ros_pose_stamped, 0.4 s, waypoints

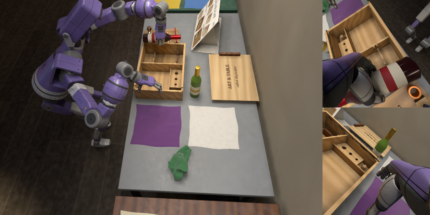R 515 -290 151, 0 0 -100, 100 0 0, 96, tips 15 -12 123, 21 106 124, 4 106 125, -13 107 122. L 610 113 175, 2 55 -84, 11 83 55, 53, tips 13 -15 124, 21 -82 125, 4 -83 125, -12 -83 121. Base. Camera 541 -1133 1202, 2 56 -83, 99 -10 -4
right_pose: {position: {x: 0.5149, y: -0.2896, z: 0.1506}, orientation: {x: 0.707, y: 0.707, z: 0.000, w: 0.001}}
right_gripper: {position: 0.0960}
right_thumb: {thumb_x: 0.0149, thumb_y: -0.0120, thumb_z: 0.1231}
right_index: {index_x: 0.0211, index_y: 0.1056, index_z: 0.1242}
right_middle: {middle_x: 0.0039, middle_y: 0.1063, middle_z: 0.1253}
right_ring: {ring_x: -0.0126, ring_y: 0.1067, ring_z: 0.1216}
left_pose: {position: {x: 0.6103, y: 0.1125, z: 0.1752}, orientation: {x: -0.055, y: -0.957, z: -0.286, w: 0.007}}
left_gripper: {position: 0.0526}
left_thumb: {thumb_x: 0.0130, thumb_y: -0.0149, thumb_z: 0.1242}
left_index: {index_x: 0.0209, index_y: -0.0822, index_z: 0.1253}
left_middle: {middle_x: 0.0044, middle_y: -0.0826, middle_z: 0.1252}
left_ring: {ring_x: -0.0121, ring_y: -0.0834, ring_z: 0.1214}
base: {forward: 0.0000, left: 0.0000, turn_left: 0.000}

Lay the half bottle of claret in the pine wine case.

right_pose: {position: {x: 0.5145, y: -0.2897, z: 0.1507}, orientation: {x: 0.707, y: 0.707, z: 0.000, w: 0.001}}
left_pose: {position: {x: 0.6127, y: 0.0899, z: 0.1560}, orientation: {x: -0.078, y: -0.956, z: -0.280, w: 0.038}}
left_gripper: {position: 0.0375}
left_thumb: {thumb_x: 0.0182, thumb_y: -0.0668, thumb_z: 0.1023}
left_index: {index_x: 0.0200, index_y: -0.0490, index_z: 0.1171}
left_middle: {middle_x: 0.0048, middle_y: -0.0631, middle_z: 0.1202}
left_ring: {ring_x: -0.0122, ring_y: -0.0745, ring_z: 0.1213}
